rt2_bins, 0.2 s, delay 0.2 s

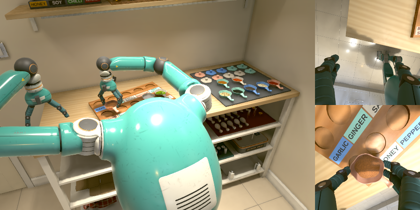R 478 53 947, 0 0 -100, -67 -75 0, 71, tips 0 -47 146, 12 42 146, -12 41 146. L 323 359 1056, 1 0 -100, 0 -100 0, 126, tips 0 75 145, 12 -74 147, -12 -74 147. Base. Camera -517 251 1578, 75 -36 -56, -46 -89 -4

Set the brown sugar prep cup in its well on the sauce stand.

0 128 128 128 128 128 128 141 128 128 128 128 128 128 128 128 128 128 128 128 128 128 128 0 128 128 128 128 128 128 128 128 128 131 139 127
